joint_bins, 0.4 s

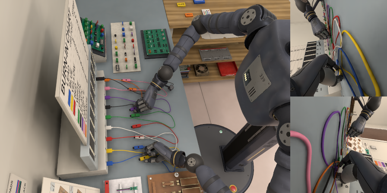R joints 31 46 -69 103 20 -12 -37, 525 -96 10, 82 10 -56, -9 99 4, 3, tips 13 34 125, 15 61 128, 7 44 74, -10 40 66, -21 39 59. L joints 16 49 -61 115 -25 -34 7, 482 152 10, 80 22 -56, -29 95 -4, 2, tips 13 -36 125, 15 -61 128, 6 -44 74, -10 -40 66, -21 -39 59. Torso joints 721. Base. Camera 512 449 992, -3 -53 -85, -100 2 2

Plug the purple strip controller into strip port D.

128 128 129 130 128 127 128 0 130 143 122 131 114 121 129 128 124 128 128 124 129 129 125 128 129 128 130 129 127 127 0 129 116 123 130 141 122 128 128 124 128 129 124 129 128 125 128 128 128 128
